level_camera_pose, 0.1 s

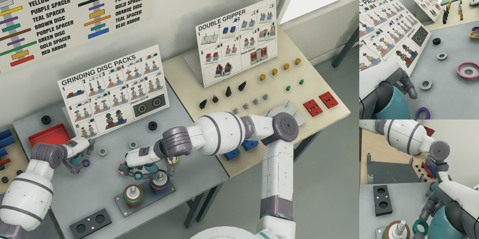R 18 1501 585, 0 98 -18, -98 3 18, 14, tips 25 34 133, 26 80 135, 9 56 79. L -191 1645 698, 16 98 -8, -42 0 -91, 25, tips 24 -27 134, 25 -90 135, 9 -54 93. Base. Camera 1676, 10 87 48, 99 -11 0
R505875396500598482402503518014t500500500i500500500m500500500 L452911425516598492458500409025t500500500i500500500m500500500 B500500500

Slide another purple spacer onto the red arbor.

R502875389500598482402503517000t500509497i502489495
